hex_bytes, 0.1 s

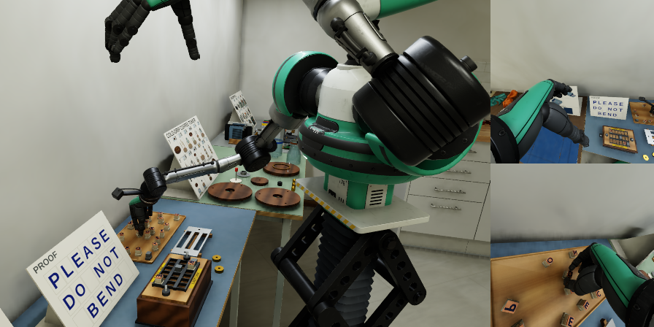R -307 579 1050, 0 100 -1, -58 1 81, 9, tips 15 30 125, 15 64 126, 7 44 74, -10 40 66, -22 39 60. L -135 16 582, -12 94 33, 94 0 34, 96, tips 15 12 123, 21 -106 124, 4 -106 125, -13 -107 122, -28 -104 102. Base. Camera 611, 2 31 95, 100 -6 0

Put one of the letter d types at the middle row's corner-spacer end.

800800800800800800FC380081A80080D7E6800800800800800800800800800800800800800800800800000800800800800800800800800800800800800800800800800800800
